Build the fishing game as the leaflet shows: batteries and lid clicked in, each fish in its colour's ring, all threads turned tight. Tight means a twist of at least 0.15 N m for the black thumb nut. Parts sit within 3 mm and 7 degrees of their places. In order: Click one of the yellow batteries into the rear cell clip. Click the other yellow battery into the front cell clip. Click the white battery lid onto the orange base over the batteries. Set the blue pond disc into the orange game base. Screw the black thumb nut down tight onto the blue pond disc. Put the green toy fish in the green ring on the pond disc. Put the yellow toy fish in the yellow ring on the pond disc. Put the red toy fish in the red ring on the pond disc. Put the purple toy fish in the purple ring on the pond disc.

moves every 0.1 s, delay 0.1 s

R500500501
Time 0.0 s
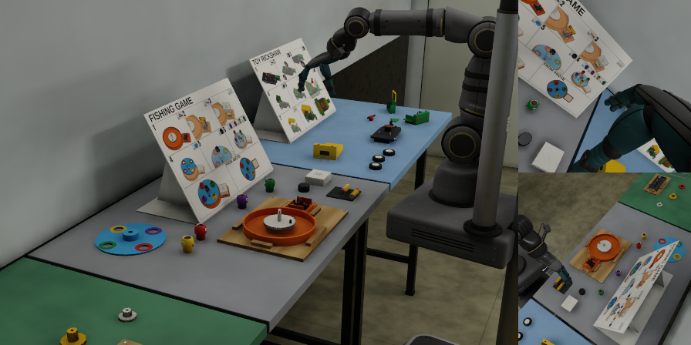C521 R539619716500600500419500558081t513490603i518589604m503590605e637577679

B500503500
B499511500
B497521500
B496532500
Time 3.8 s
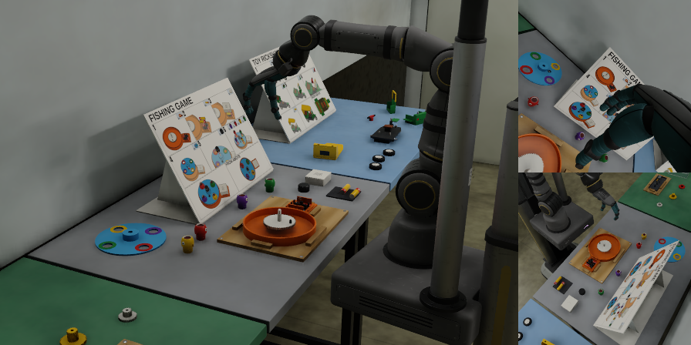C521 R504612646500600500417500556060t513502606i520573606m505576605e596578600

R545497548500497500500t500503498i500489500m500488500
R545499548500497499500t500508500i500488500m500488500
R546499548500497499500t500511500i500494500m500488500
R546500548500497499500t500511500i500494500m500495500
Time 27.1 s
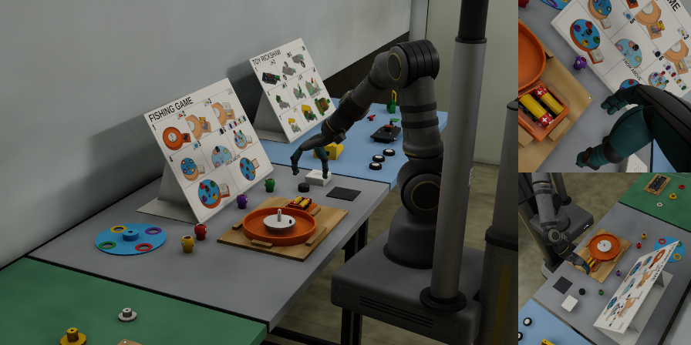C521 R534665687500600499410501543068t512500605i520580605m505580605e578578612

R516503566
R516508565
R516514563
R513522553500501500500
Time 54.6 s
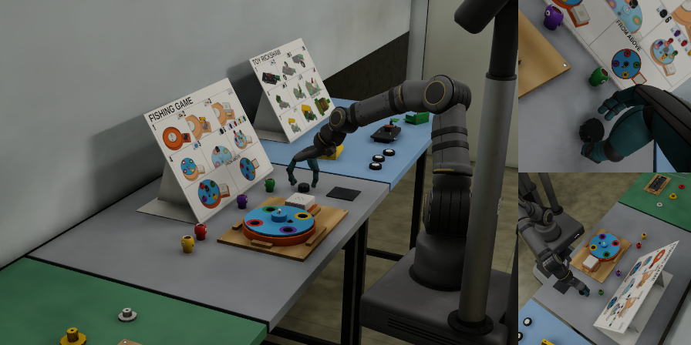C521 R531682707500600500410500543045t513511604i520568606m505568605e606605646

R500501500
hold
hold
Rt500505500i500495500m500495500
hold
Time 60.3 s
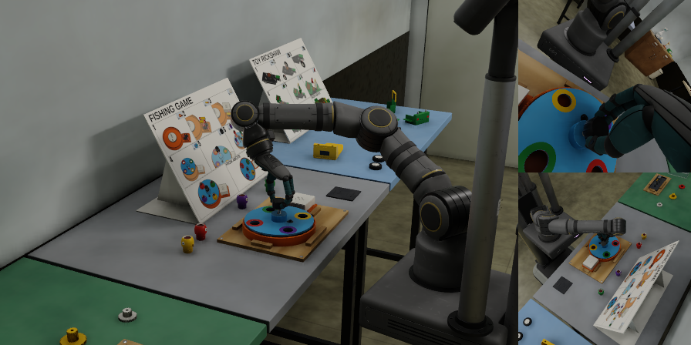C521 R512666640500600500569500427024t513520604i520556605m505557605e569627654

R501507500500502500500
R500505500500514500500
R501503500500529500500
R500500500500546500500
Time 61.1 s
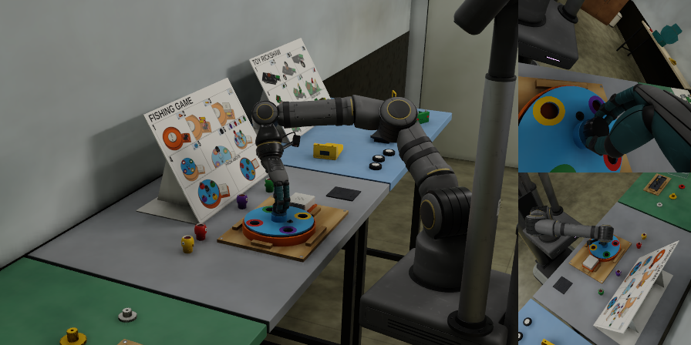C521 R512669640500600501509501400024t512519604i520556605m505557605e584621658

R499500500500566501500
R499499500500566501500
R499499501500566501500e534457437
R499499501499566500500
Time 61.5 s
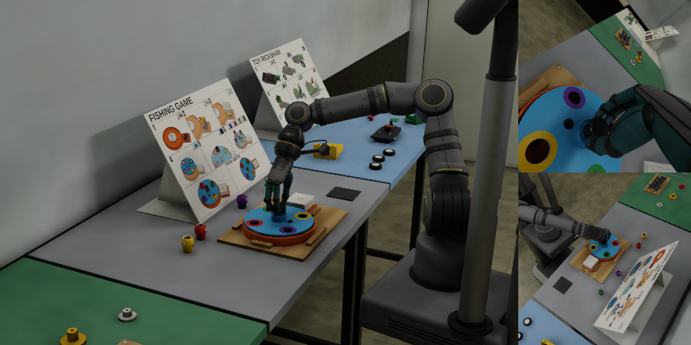C521 R512669640500600501435500424024t512519604i520556605m505557605e602607648

R500501501500565500500e515472433
R500502501500560500500
R499501501500555501500t504518495
R499501502500551500500
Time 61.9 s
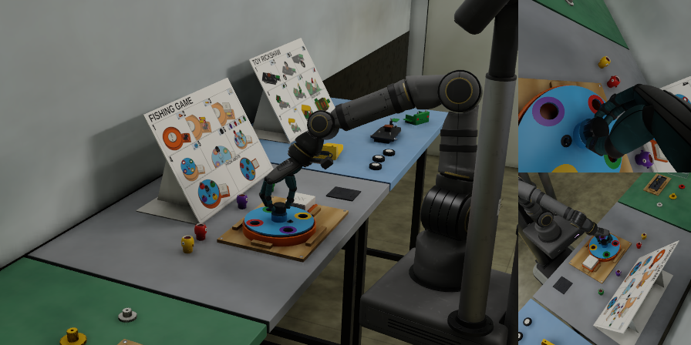C521 R512669640501600500400501493024t511520604i520556605m505557605e609596625

R499501501499550500500
R499500501500551500500
R499500501500555500500
R499500502501560500500
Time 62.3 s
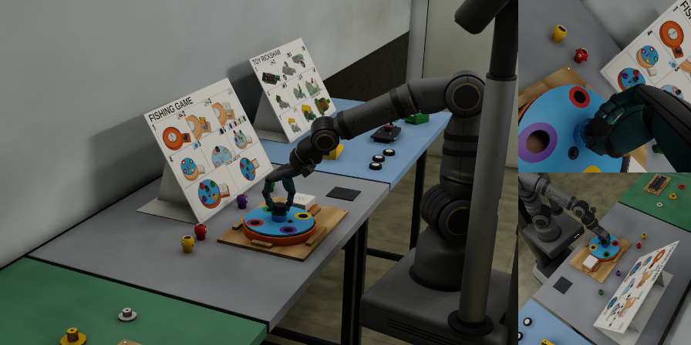C521 R512669640501600499415501552024t512520604i520556605m505557605e607594613

R500500502501564500500
R500500502502566500500
R500500501501567500500
R500500501501567500500e445514490
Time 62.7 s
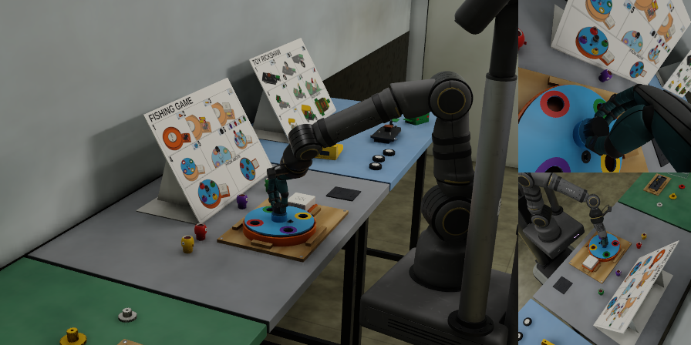C521 R512669640500600499472501596024t512519604i520556605m505557605e595595610

R500500501501566500500
R500500501501566499500
R500500501500566499500
R500500500500565499500
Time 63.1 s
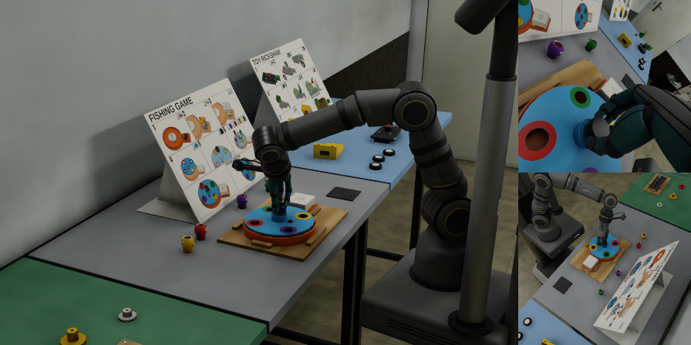C521 R512669641499600500550500587024t512519604i520555605m505557605e576600608

R500500500500559500500
R500499500500551500500
R500499500500534500500
R500499500499518500500
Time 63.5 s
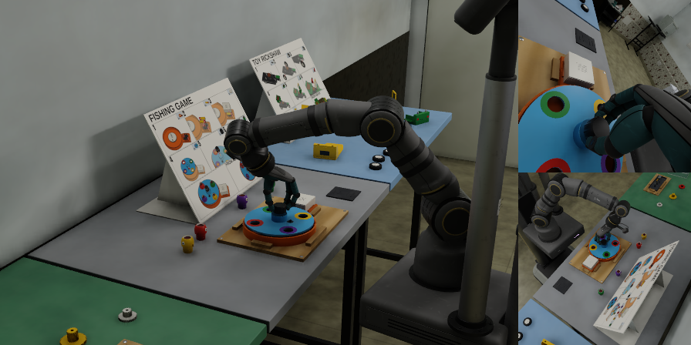C521 R512670640500600501597500525024t512519604i520556605m505557605e561610610

hold
hold
R499499500500500500500
Rt504518495i498490497
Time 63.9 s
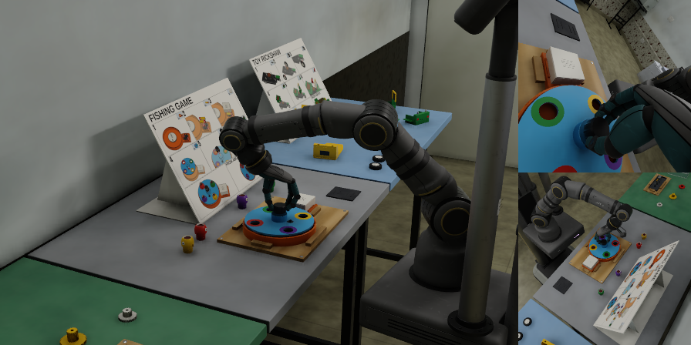C521 R512670640500600500599500515024t512519604i520556605m505557605e560610611

hold
Rt504515496i498492498m500494498
R499499500500501500500t501506499i499496499m500497499
R499499500500503500500t499500500i501500500m500501500
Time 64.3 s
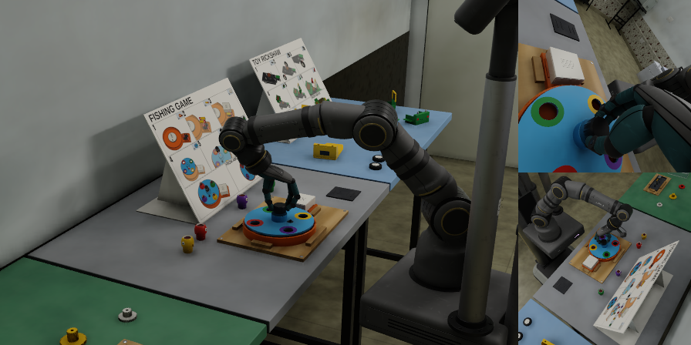C521 R512670640500600500599500515025t513519604i520556605m505557605e560611611

R499498500499505500500t499499500i500501500m500501500
Rt500498500i500501500m500502500
R499498500500493501500t500498500i500502500m500502500
R499498500500477501500t500496500i500505500m500504500
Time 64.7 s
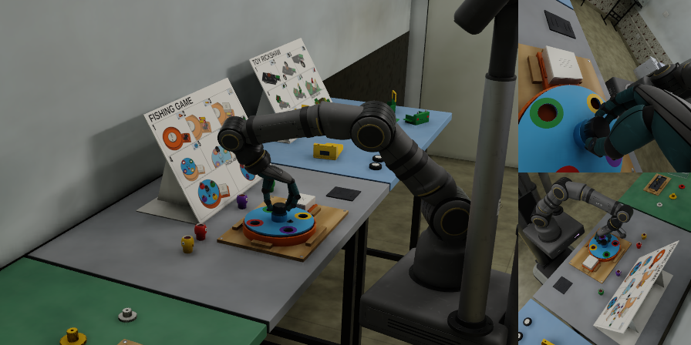C521 R512670640501600500599499511029t512518604i520558606m505559605e559611611

R500498500500460501500t500494500i500510499m500508500
R500498500500448500500m500508500
R501498500500441500500t501497500i500504500m500504500
R500498500500439500500
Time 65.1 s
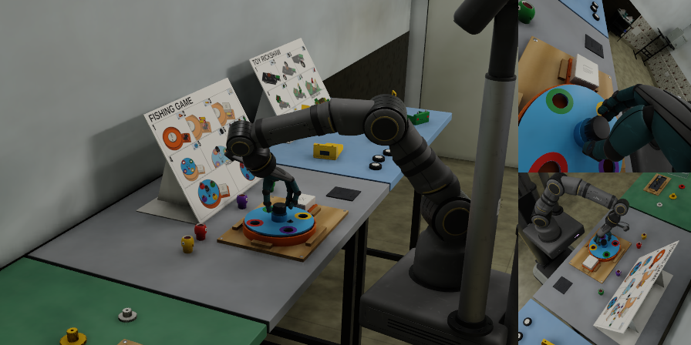C521 R512669640500600500583500556043t512512604i520567605m505567605e565607608

R500498500500438500500
R500499501501438500500
R501499501501438500500
R501499500500438500500
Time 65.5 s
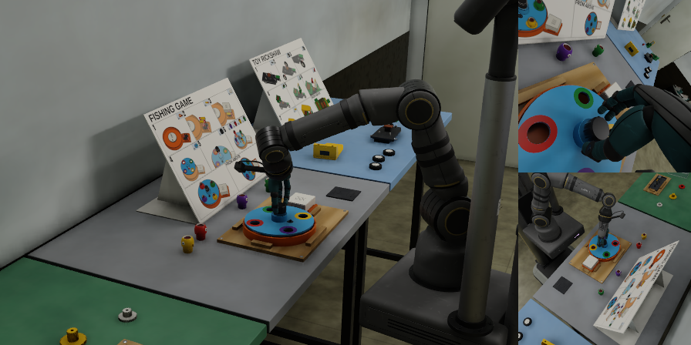C521 R512669640500600500522500597043t513512604i520567605m505567605e580599608

R500499500500439500500
R500500500499439501500
R500500501499440501500
R501499501499440501500
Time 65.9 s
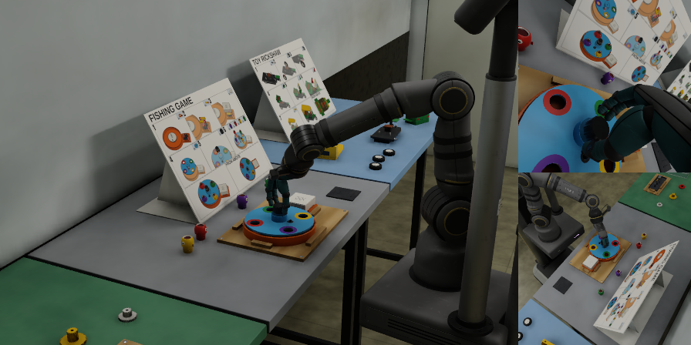C521 R512669640501600500450501586043t513512604i520567605m505567605e598595611

R500498501500443501500e526502517
R499498502500446501500
R499499502500448501500e510505533
R499499503500447501500
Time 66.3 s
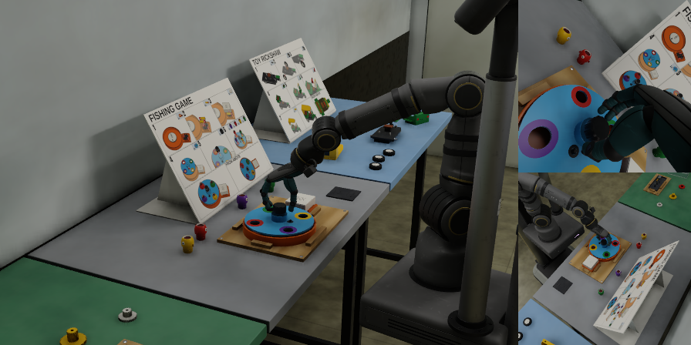C521 R512669640501600500406501534043t513512604i520567605m505567605e608595616

R499499502499445500500e501514554
R499499501500441500500
R500501501500439500500
R500502501500438500500
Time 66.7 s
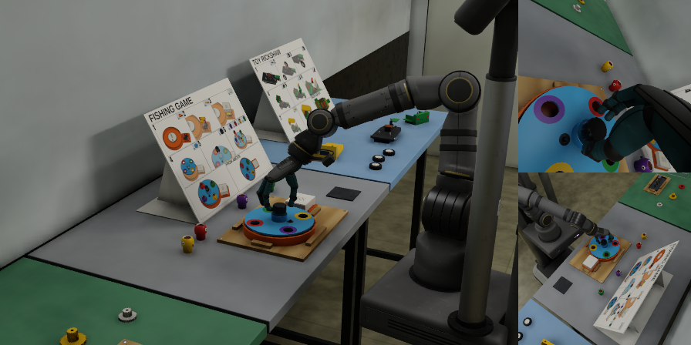C521 R512668640500600500405500468043t513512604i520567605m505567605e610599633

R500503501500438500500
R500502501500438499500
R500501501500438499500
R500500501500439499500
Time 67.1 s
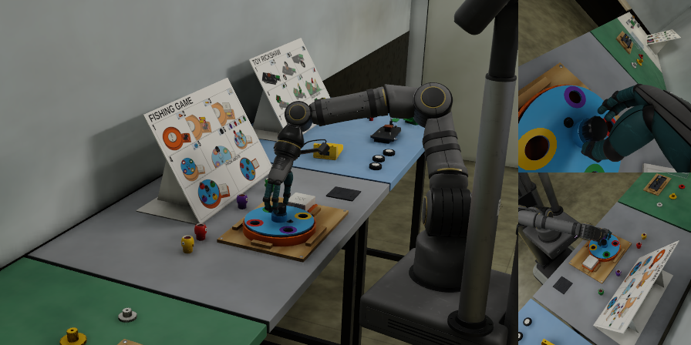C521 R512669640500600500453500412043t513512604i520567605m505567605e601613655

R500500501500439500500
R500500500500439500500e445524497
R500499500501440500500
R500498499501446500500
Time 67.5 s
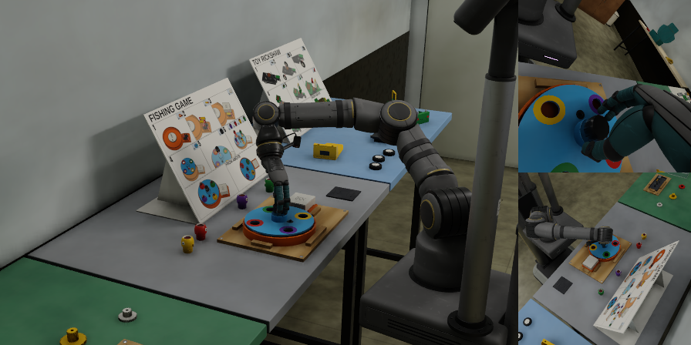C521 R512670640500600499526499403043t513512604i520567605m505567605e582625660

R500498500501456500500
R500498500500473500500
hold
hold
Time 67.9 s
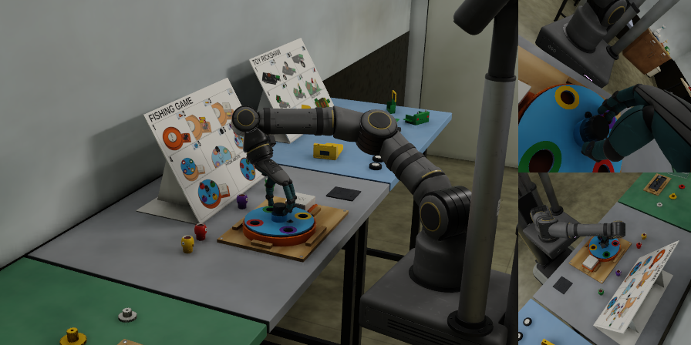C521 R512669640500600499568499427043t513512604i520567605m505567605e569629656

hold
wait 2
Rt500504500i500496500m501497500
Rt500506500i499495500m501495500
Ri499495500
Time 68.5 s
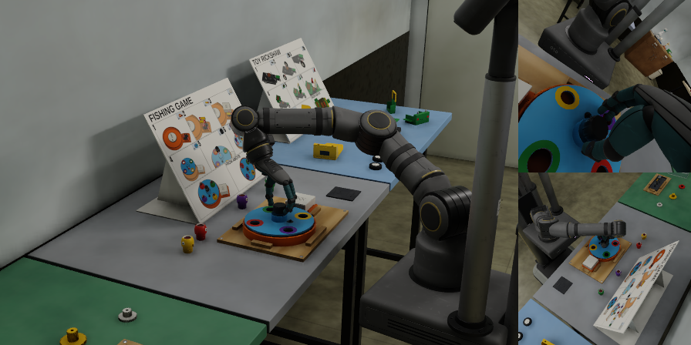C521 R512669640500600500569500427042t513512604i520566605m505567605e569629656

Rt500504500i500494500m500495500
Rt500504500i500495500m500495500
Ri500494500m500495500
Rt500504500i500499500m500495500
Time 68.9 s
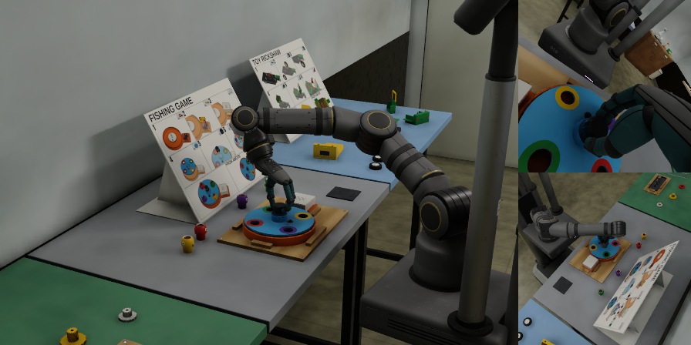C521 R512669640500600500569500427029t513518604i520559606m506560605e569629656

Rt500503499i500497499m500499499
Rt500510498i499495499m499497499
Rt501516496i499491498m499494498
R500500501500503500500t501516496m500492498
R500500501500515500500t501517495i499490497m500491497
R501500501501531500500e522489508
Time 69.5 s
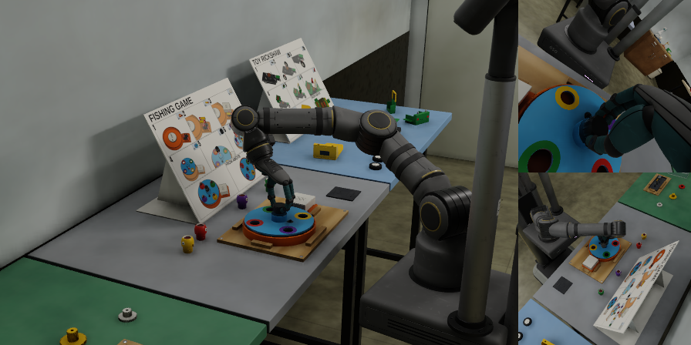C521 R512669640500600500567500426025t513520604i520558606m505558605e569629656

R501500501500547500500
R501500500500558500500t502516496
R501500501499564500500e556472504
R500500501500566500500
